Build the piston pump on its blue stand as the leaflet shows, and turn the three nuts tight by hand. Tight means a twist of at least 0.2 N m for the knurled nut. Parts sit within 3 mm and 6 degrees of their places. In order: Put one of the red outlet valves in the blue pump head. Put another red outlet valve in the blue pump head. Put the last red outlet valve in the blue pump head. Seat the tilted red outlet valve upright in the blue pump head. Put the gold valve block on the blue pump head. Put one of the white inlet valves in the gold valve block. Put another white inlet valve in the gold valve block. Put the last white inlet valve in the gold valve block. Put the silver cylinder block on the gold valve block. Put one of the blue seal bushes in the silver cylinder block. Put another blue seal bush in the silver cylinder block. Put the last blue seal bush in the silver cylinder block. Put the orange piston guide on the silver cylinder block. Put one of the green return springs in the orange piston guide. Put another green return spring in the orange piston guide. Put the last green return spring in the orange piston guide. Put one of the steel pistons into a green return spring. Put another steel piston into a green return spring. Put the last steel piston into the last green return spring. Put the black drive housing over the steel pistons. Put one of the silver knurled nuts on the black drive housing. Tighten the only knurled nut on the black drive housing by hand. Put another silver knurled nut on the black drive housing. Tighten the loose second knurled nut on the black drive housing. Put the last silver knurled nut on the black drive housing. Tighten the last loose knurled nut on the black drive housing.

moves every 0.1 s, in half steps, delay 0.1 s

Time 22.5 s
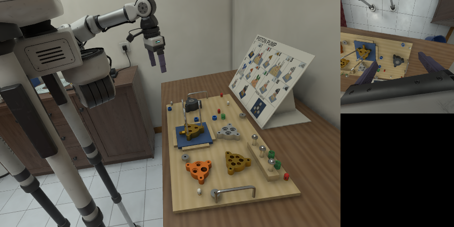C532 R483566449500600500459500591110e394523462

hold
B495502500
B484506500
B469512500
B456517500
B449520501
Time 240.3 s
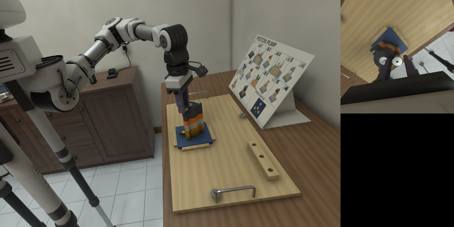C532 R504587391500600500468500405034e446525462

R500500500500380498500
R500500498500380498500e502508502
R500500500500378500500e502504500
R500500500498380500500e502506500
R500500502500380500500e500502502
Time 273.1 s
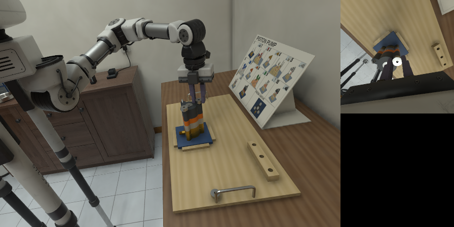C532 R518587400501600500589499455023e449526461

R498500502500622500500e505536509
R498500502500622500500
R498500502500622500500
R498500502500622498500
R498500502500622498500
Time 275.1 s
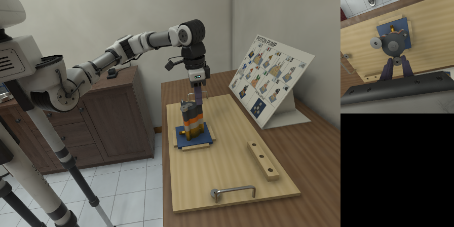C532 R518588400501600500510500600023e452543463

R498500502502572500500
R498500502500540500500
hold
hold
R500502500502500500500
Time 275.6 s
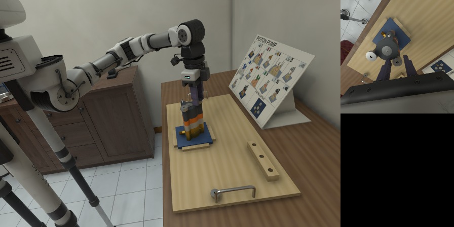C532 R517588400500600499551500586034e452545463

hold
R500500500
hold
hold
R502498498500472500500
R502498498500440500500
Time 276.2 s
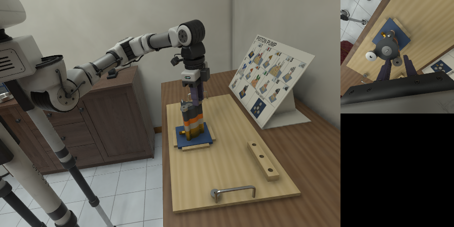C532 R518588400500600500550500587034e453545463

R502498498500410500500
R500500500498390500500
R500500500498380500500
R500500500500380500500
R500500500500380500500
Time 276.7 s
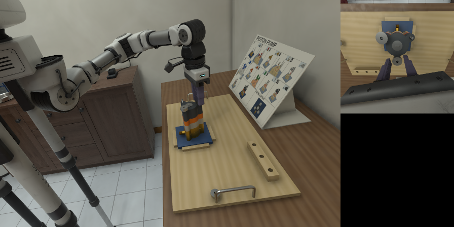C532 R518587400500600500463500593034e452541463

R500500500500380500500
R500500500498380500500
R500500500498380500500
R500500500500378500500
R500500500500378500500
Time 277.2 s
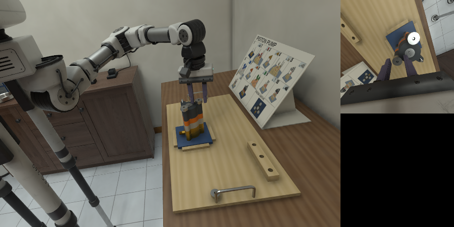C532 R518587400501600500401501511034e451534462

R500500500500380500500
R500500500498380500500
R500500500498380500500
R500500500500380500500
R500498500500380500500e498494498
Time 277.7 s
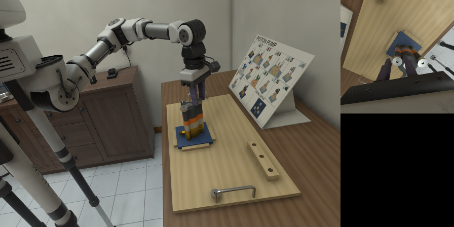C532 R518587400501600500444500417034e449526461

R500498500500378500500
R500500500500378500500e500502502
R500500500500380500500e502506502
R500500498498380500500
R500500500500380500500e500504502
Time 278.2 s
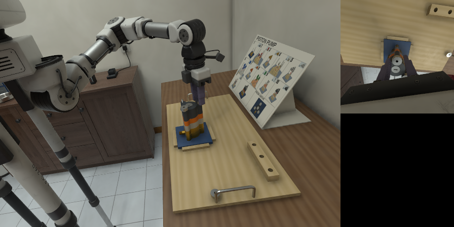C532 R518587400500600500547500412034e449525460

R500500500500380500500e502504500
R500502500500380500500e500500500
R500500502500378500500e500502500
R500498500500382500466
R500500500500404500500e499488496
